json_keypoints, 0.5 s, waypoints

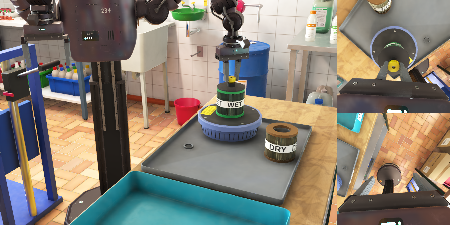R 459 -134 351, 0 0 -100, 0 -100 0, 110. L 311 485 224, 0 0 -100, 18 -98 0, 30. Base. Camera 1674 133 660, -92 8 -38, 9 100 -2
{"right": {"points": [459.8, -134.2, 471.2, 459.5, -69.4, 351.1, 459.4, -199.4, 351.4]}, "left": {"points": [310.9, 484.2, 344.1, 315.3, 459.7, 224.1, 306.3, 509.3, 224.2]}, "base": [0.0, 0.0, 0.000]}

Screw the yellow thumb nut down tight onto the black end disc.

{"right": {"points": [459.4, -134.1, 471.0, 459.3, -69.2, 350.9, 459.2, -199.2, 351.1]}, "left": {"points": [311.3, 484.7, 343.8, 291.0, 471.5, 223.9, 331.0, 498.1, 223.8]}, "base": [0.1, -0.1, 0.000]}
